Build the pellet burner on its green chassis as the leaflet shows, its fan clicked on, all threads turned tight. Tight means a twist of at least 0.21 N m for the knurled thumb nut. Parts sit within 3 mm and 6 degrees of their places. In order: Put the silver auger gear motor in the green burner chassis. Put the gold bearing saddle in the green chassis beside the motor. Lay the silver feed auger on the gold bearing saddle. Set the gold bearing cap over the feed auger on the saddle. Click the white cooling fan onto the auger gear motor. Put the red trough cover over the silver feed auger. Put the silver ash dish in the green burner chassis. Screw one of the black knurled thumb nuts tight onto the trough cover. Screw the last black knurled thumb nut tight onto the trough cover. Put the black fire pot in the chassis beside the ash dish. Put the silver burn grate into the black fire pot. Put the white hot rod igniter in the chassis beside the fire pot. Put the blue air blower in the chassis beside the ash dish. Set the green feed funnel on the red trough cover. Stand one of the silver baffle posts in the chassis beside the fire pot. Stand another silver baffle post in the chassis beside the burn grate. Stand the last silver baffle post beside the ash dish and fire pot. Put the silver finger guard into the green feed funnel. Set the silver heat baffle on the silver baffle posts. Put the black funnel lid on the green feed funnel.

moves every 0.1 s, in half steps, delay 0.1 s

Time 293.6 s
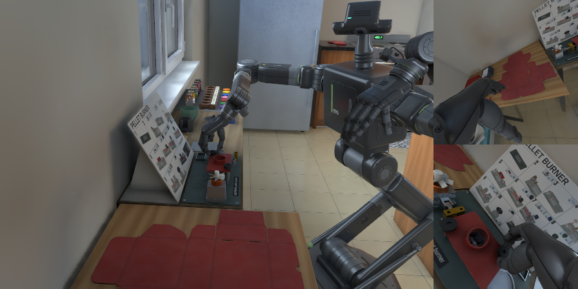C520 R502630591500600499405500467023t515526625i524563626m506565625r490540566l479539560e538570678 L596567471500600500595500530096t515512623i521394624m504394625r487393622l472396602e675571463

Rt501518495r500500497l501500497
Rt502519494i498492497m499491496r500500497l501500497
R500498503500502500500t502520494m499490496r500500497l501500497
R500498503500516500500i498491497m500490496r500500497e495492485
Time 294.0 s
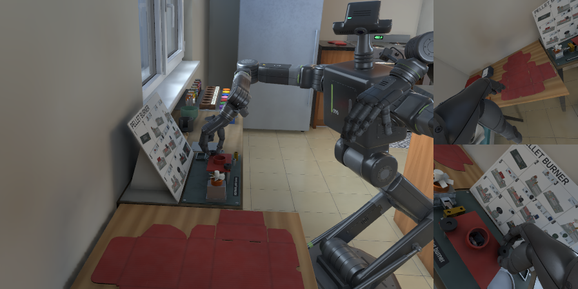C520 R502630591500600499405500467019t515529624i524563625m506563625r490540563l479539557e538570678 L597567471500600500595500530096t515512623i521394624m504394625r487393622l472396602e675571463

R500498503500530500500i499491497r500500497l500500498
R500498503500540500500r500500497l500500498
R500498503500542500500
R499498502500540500500r500501498l500501498
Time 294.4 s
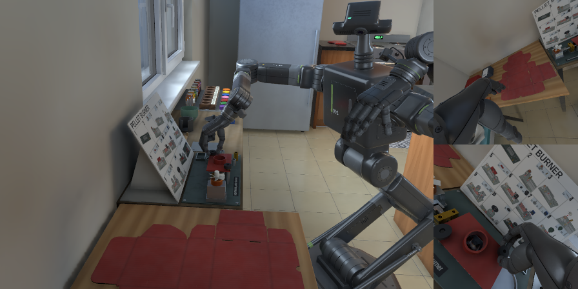C520 R502630591500600499401500483019t515529624i524563625m506563625r490540559l479539554e537569674 L596567471500600500595500530096t515512623i521394624m504394625r487393622l472396602e675571463

R499498502500540500500
R500498503500540500500
R500498503500542500500t503523492i498491497m499489495r499501499l500501499e491498461
R500498503500542500500t502520494i498492498m499490496
